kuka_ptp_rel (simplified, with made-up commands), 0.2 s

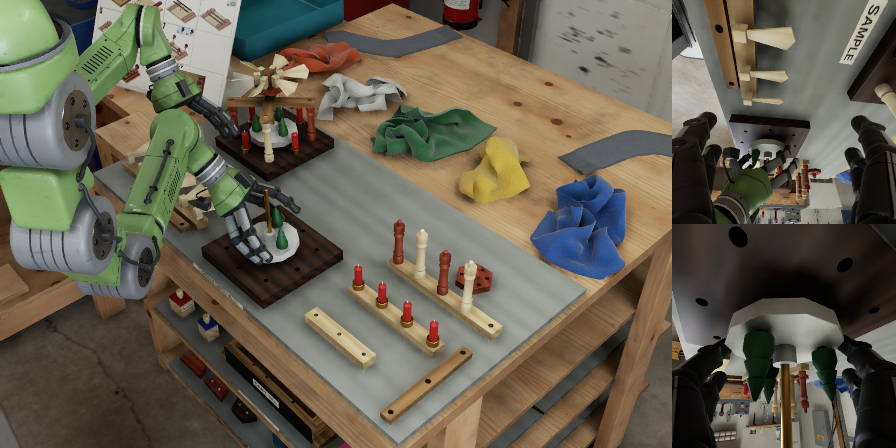R joints -38 -1 23 80 89 132 131, 476 -98 937, 32 -58 -75, 88 48 0, 99, tips 18 -57 148, 18 59 149, -18 70 147, -18 -70 147. L joints 10 -14 60 63 158 140 -48, 492 141 1007, 4 -50 -87, 100 9 0, 126, tips 18 74 147, 18 -74 147, -18 -74 147, -18 74 147. Torso joints 825. Base. Camera -177 -999 1885, 51 57 -64, 73 -68 -2

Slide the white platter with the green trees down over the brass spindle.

R: PTP_REL {A1 0.00, A2 0.19, A3 -0.54, A4 -0.21, A5 0.57, A6 -0.71, A7 0.87}
R: GRIP(84.7)
